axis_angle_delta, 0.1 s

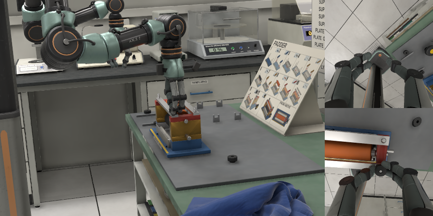R 357 -322 970, 0 0 -100, -2 -100 0, 15, tips 0 -16 145, 12 13 145, -12 20 147. L 381 333 1017, 0 0 -100, 59 -81 0, 32, tips 0 25 146, 12 -24 147, -12 -24 147. Base. Camera -189 -1747 1332, 33 92 -23, 94 -35 -5

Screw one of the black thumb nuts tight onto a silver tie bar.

right position: -0.2 -0.1 0.1; rotation: -0.23 0.27 -0.93 0.5; gripper: 0.0; thumb: 0.0 0.7 -0.2; index: 0.0 -0.4 -0.1; middle: 0.0 -0.8 -0.2
left position: -0.1 0.0 0.0; rotation: 0.95 -0.32 -0.02 0.1; gripper: 3.2; index: 0.0 -0.1 0.0; middle: 0.0 0.0 0.0
base: 0.0 0.0 0.0
